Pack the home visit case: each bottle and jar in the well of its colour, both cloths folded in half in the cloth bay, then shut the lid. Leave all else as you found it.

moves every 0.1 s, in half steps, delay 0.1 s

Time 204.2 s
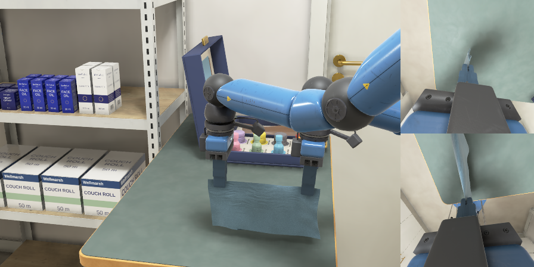C519 R561629514492600496522505597003e642589533 L512629527499600500523500597003e569565470

R499462476493502508500 L496462474
R499462476494500510500 L496462474500500502500
R499462478496500509500 L498462474501502504500
R499462478495500507500 L499462476
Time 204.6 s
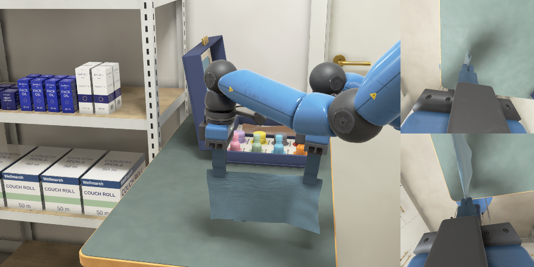C519 R561620509486599493523511597003e642589533 L511620521497600501523500597003e571569466

R499462476493502508500 L499464476498500502500
R497466478495502507500 L497466478
R498470482497500505500 L498470482500500502500
R499478488497500503500 L499480486
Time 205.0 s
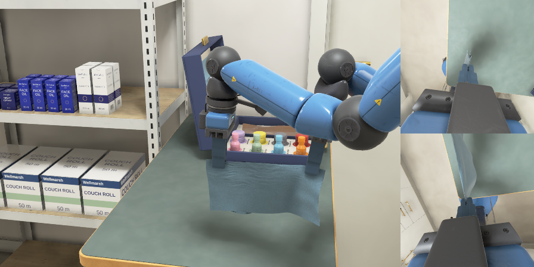C519 R560612504480597489523515596003e641589533 L511612516495600501523500597003e572571463

R500488492497500503500 L498488492500500502500
R501494496 L499494496
hold
hold
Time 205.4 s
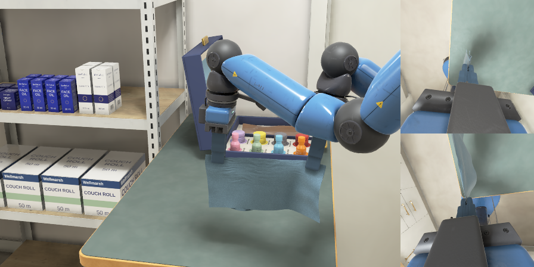C519 R560609502478597488522518596003e640589533 L510609514494600502523500597003e572572462

hold
hold
hold
R500500502 L501498504
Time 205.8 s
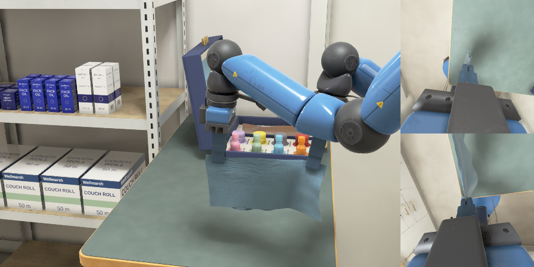C519 R560609502478597487522518596003e640589533 L510609513494600501523500597003e572572462

hold
hold
hold
hold
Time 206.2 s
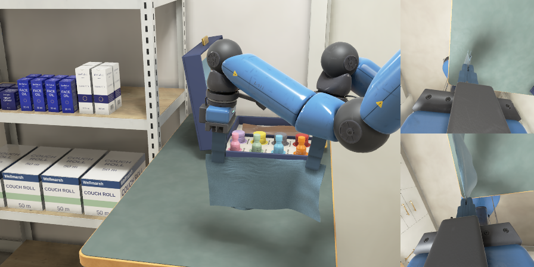C519 R560609502478597487523518596003e640589533 L510609514494600501523500597003e572571462

hold
hold
hold
hold
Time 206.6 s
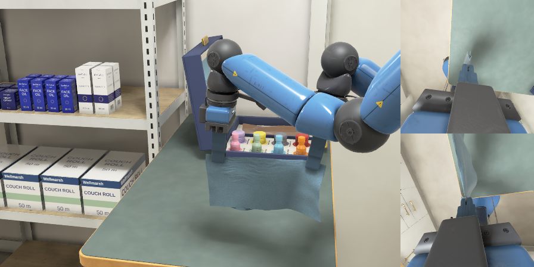C519 R560609502478597488522517596003e640589533 L510609514494600501523500597003e572571462

hold
hold
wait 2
B500499500
B500496500
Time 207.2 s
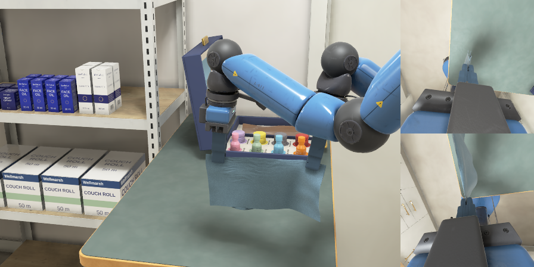C519 R560609502478597488522517596003e640589533 L511609514494600501523500597003e572571462

B500492500
B501488500
B501483500
B502478500
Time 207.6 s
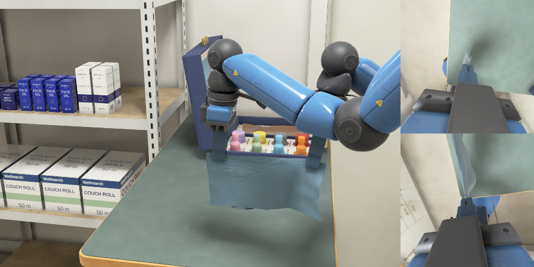C519 R561609505478597488522517596003e641589536 L511609516494600502523500597003e573571465

B502473500
B502469500
B502465500
B502462500
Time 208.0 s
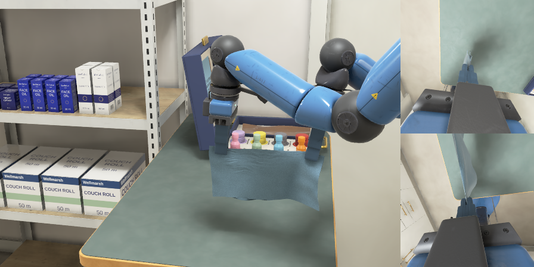C519 R562609516478597488522517596003e643589547 L513609528494600502523500597003e575571477

B502459500
B503455500
B503451501
L498500502 B503449501
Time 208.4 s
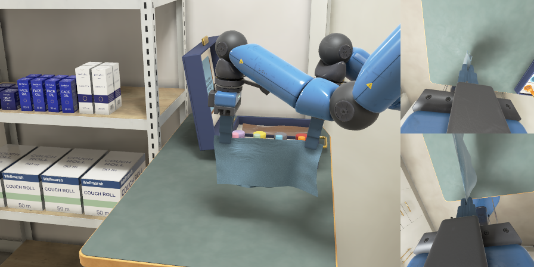C519 R566609535478597488522517596003e646589566 L516609546494600502523500597003e578571495

B503447500
B504444500
B504442500
B504441500
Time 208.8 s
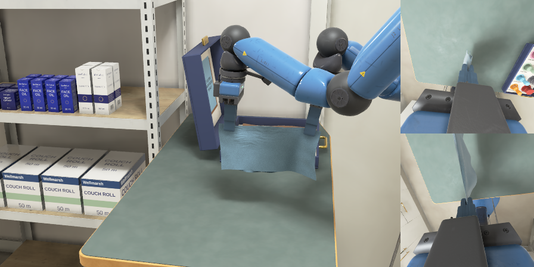C519 R570609559478597488522517596003e650589589 L520609570494600501523500597003e582571519

B503440500
B504439500
B504438500
B504438500
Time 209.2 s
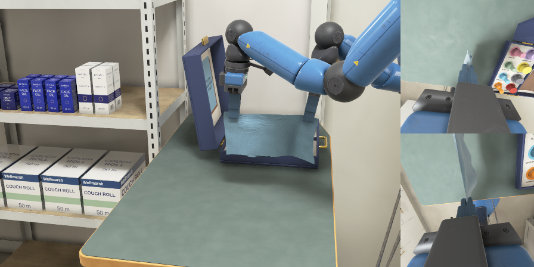C519 R574609585478597488522517596003e654589616 L524609597494600501523500597003e586571546

B503439501
B504440501
B504440500
B504441500
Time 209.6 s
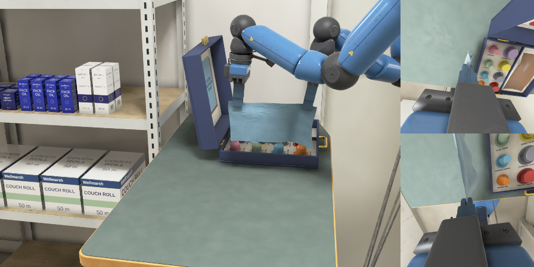C519 R579609613478597487522518596003e659589643 L529609624494600501523500597003e591571573

B503443500
B503446500
B503448500
R502498498 B503450500
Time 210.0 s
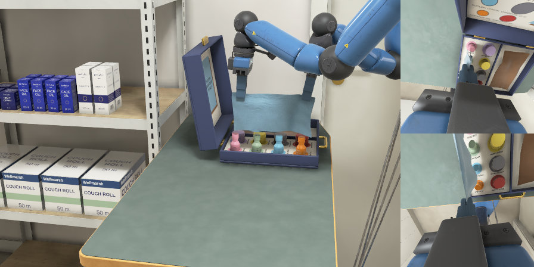C519 R583609635478597487522518596003e663589669 L533609647494600501523500597003e595571598

B503453500
B503457501
B503461501
B502464500
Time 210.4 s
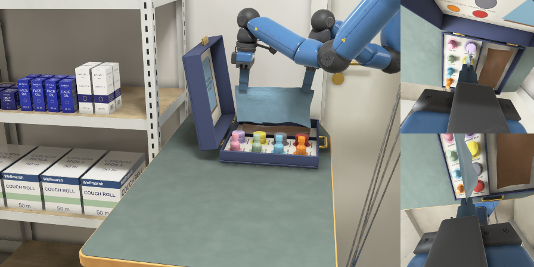C519 R587609659478597487522518596003e667589690 L537609671494600501523500597003e599571619

B502468500
B501472500
B501477500
B501481500
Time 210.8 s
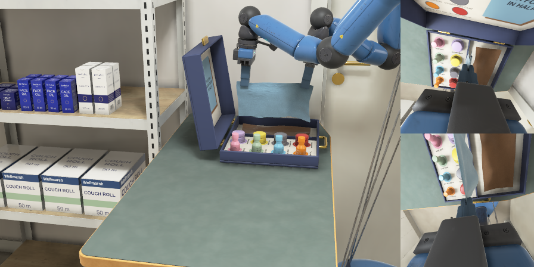C519 R589609674478597487522518596003e669589704 L539609685494600501523500597003e601571633

B501485500
B501490500
B501495500
hold
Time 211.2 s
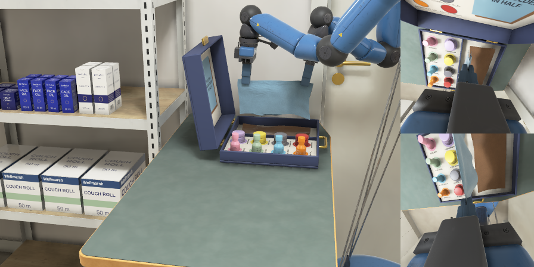C519 R590609680478597487522518596003e670589711 L540609692494600501523500597003e602571640

hold
hold
hold
hold
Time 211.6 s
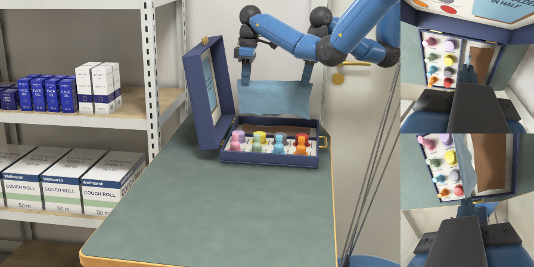C519 R590609680478597488522517596003e670589711 L540609692494600501523500597003e602571641

hold
hold
hold
hold
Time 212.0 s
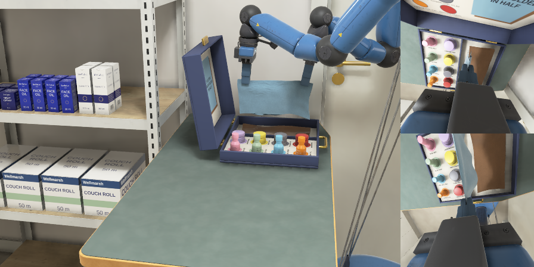C519 R590609681478597487522518596003e670589711 L540609692494600501523500597003e602571641

hold
hold
hold
hold
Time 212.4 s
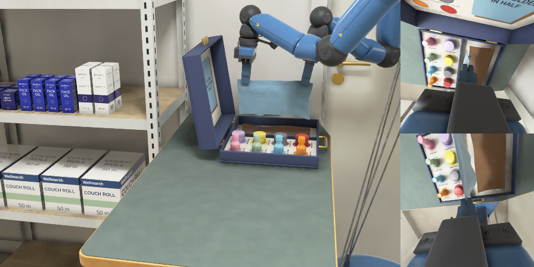C519 R590609680478597487522517596003e670589711 L540609692494600501523500597003e602571641

hold
hold
hold
R500504500500500498500 L500504500500500498500
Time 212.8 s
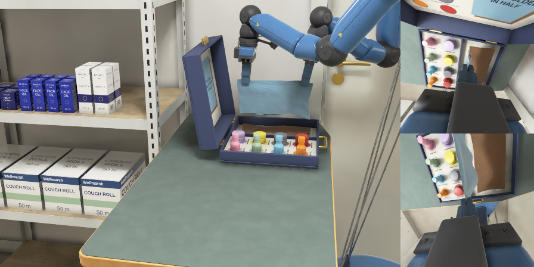C519 R590609681478597487522518596003e670589712 L540609692494600501523500597003e602571641

R502510500501500494500 L502510500
R502514502500498490500 L502514502499500496500
R502518502500498490500 L502520502499500494500
R502518502500498490500 L500520502499500496500
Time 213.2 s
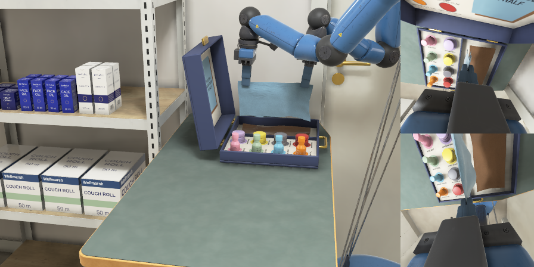C519 R590611681482598487522516596003e669589711 L541611692496600501523500597003e602571641

R500518502502498489500 L500518502499500496500
R500514500502500489500 L500514502499500496500
R502512500500500492500 L500512500
L500506500500500498500
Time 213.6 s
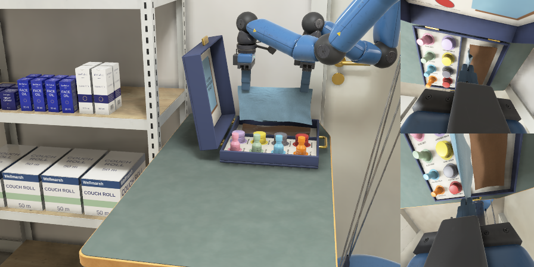C519 R590615681490599488523514596003e666589710 L541615693499600500523500597003e601570641

hold
hold
hold
hold
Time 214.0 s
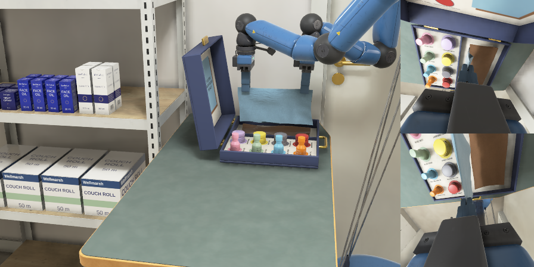C519 R591616681492599488523514596003e666589710 L541616693500600500523500597003e601570642

hold
hold
hold
hold
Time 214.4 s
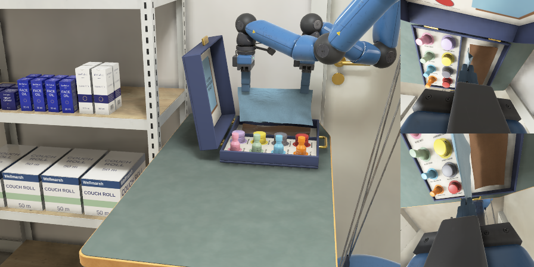C519 R591616681492599488523514596003e666589710 L541616693500600500523500597003e601570642

hold
hold
R500504500 L500504500
R500518500e500518500 L500518500e502520498
R500536500e500536500 L500536500e502538498
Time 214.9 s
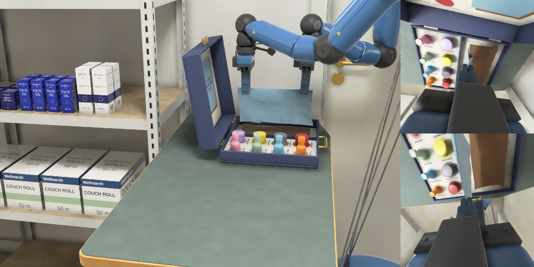C519 R591617681492599488523514596003e666589710 L541617693500600500523500597003e601570642

R500546500e502544502 L500546500e502544498
R500548500e504540501 L500548500e502542498
R500544500e504540501 L500544500e502542498
R502536500e500540500 L500536500e500540500
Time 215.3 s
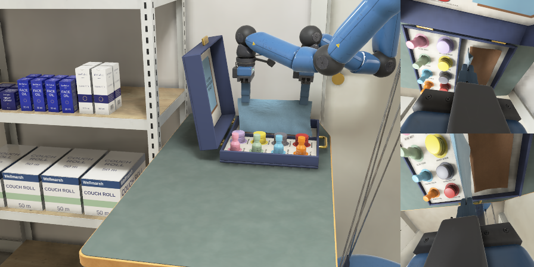C519 R591627681492599488523514596003e666598710 L541627692500600500523500597003e601579641

R502522500e496538499 L502522500e498536500
hold
hold
hold
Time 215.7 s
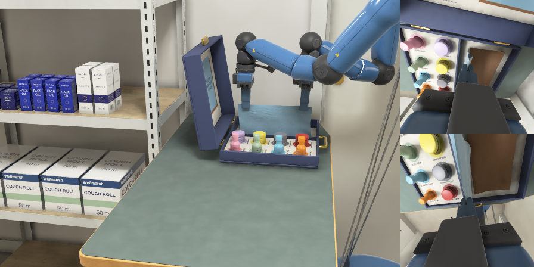C519 R591631681492599488523514596003e666605710 L541631693500600500523500597003e601586641

hold
hold
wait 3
R500504500 L500502500
R500506502 L500506502
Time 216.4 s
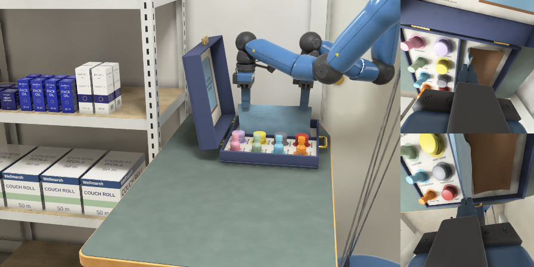C519 R591631681492599488523514596003e666605710 L541631692500600500523500597003e601586641

R501510506 L501512504
R502516508 L500516508502500500500
R503520514 L503518514502500502500
R504520520 L504518520
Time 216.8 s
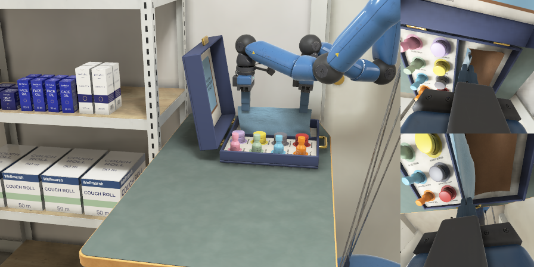C519 R591634682492599488522514596003e667605710 L541634694500600500523500597003e601586642

R505520523 L505520523
R505520525500500498500 L505518525500500502500
R507520525502500498500 L505520525
R505522525502498498500 L505522525500500502500
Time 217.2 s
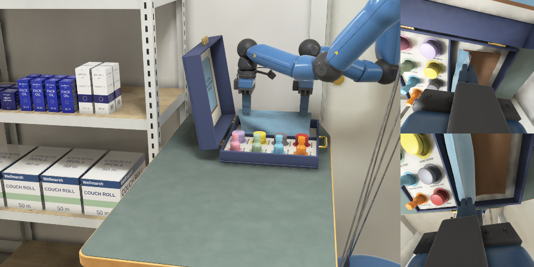C519 R592639688493599487523514596003e670604711 L542639699499600501523500597003e601585644

R505522525 L505522525501500504500
R507520525 L505520525
R507522525502500498500 L505520525
R505522525 L505522525500500502500
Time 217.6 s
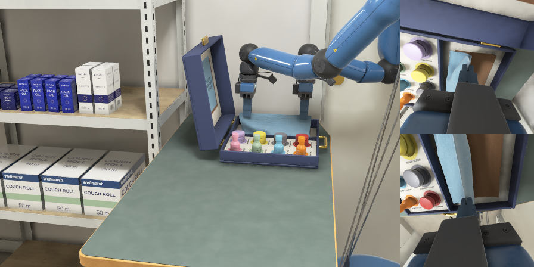C519 R594644693494599488522513597003e674604711 L543644705497600501523500597003e601583647

R505524523502500498500 L505524523501500504500
R505524522 L505524523503500503500
R505524522504500499500 L505524523503500503500
R507524523503500497500 L505524522501500504500
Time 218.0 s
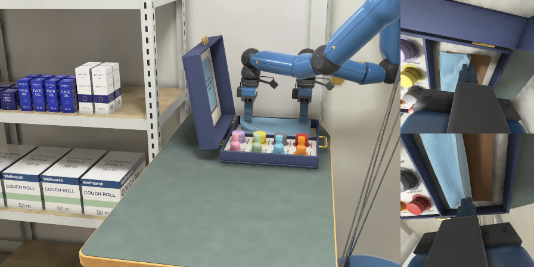C519 R595649699496599489522512597003e675604711 L545649710495600502523499597003e601581650

R505524522 L505524522501500506500
R505524522502500500500 L505524522
R505522522502500500500 L505520522
R505518522 L505516522500500502500
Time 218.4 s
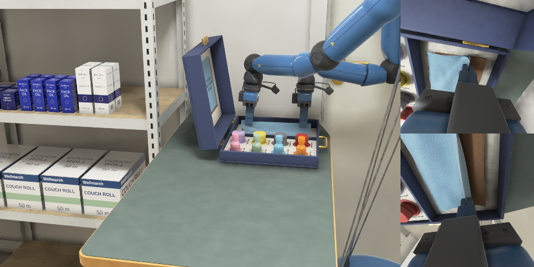C519 R596655704497600491522510597003e677604711 L546655715493600502523500597003e601578654

R504512520502500500500 L504512520
R503508516 L504508518
R504506511 L503506512
R504504507 L502502508
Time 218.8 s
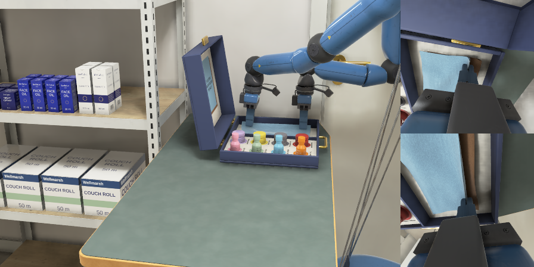C519 R597658708497600492522509597003e678604710 L547658719492600502523500597003e599573659

L501500504
hold
hold
R500500500
hold
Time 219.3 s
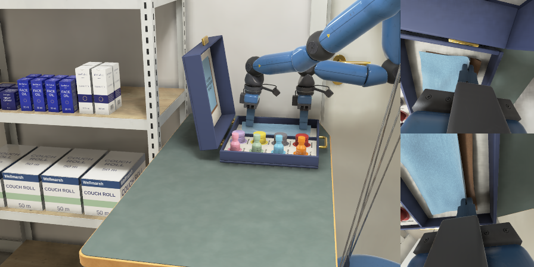C519 R597658708497600492522509597003e678604710 L547658720492600502523500597003e599571660

hold
hold
hold
hold
hold
R500500500500500500517 L500500500500500500517
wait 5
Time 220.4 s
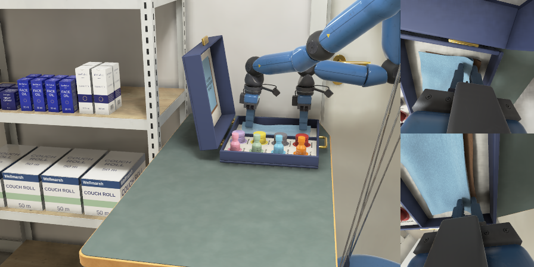C519 R597658708497600492522509597020e678604710 L547658720492600502523500597020e599571660

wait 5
L502500498
hold
hold
L500496500
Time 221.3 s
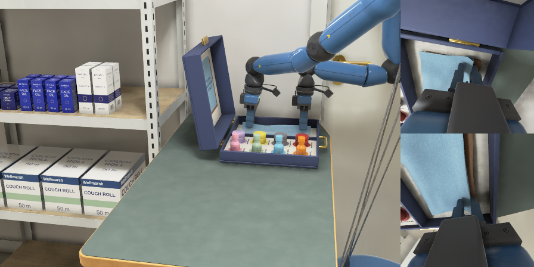C519 R597658708497600492522509597020e678604710 L547658720492600502523500597020e599572660

R500496500 L500492500
R500490500 L500486500
R500482500500500502500 L500472502
R500474500501500504500 L502462500
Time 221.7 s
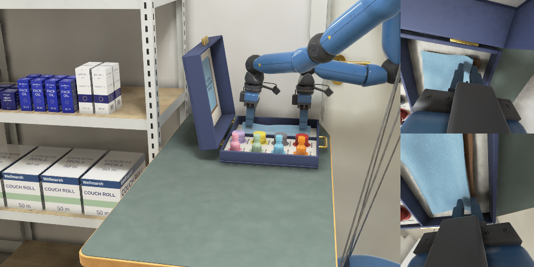C519 R597657708497600492522509597020e678604710 L547656720492600502523500597020e600573659

R502468500503500503500 L502452498
R502462502503502503500 L498446492502498500500
R500458502501502506500 L496450480506494501500
R499456504501500506500 L493456469513490503500
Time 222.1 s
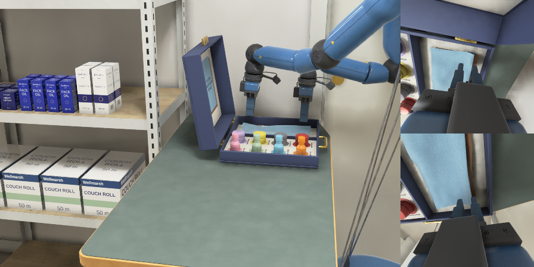C519 R597649709494600493523508597020e679604710 L547645719492600504521498598020e602577656

R500460508503500505500 L491462457519486502500
R501464514503500505500 L489466447521482502500
R503468522504502507500 L488468443523482503500
R502472528506502509500 L486470446523482503500
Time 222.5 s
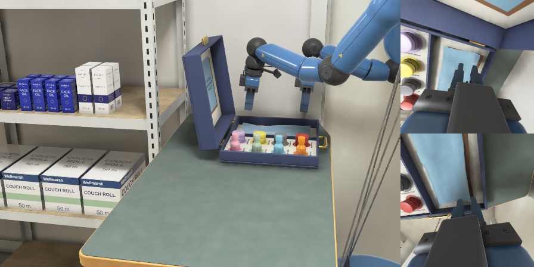C519 R597640711489599495522507597020e680604710 L544636709488598517510484598020e606587644

R504478536506502511500 L486470446521482504500
R503482542507502513500 L486468446521482504500
R503484544507502513500 L488468445521484502500
R503484544504502511500 L486468446523484501500
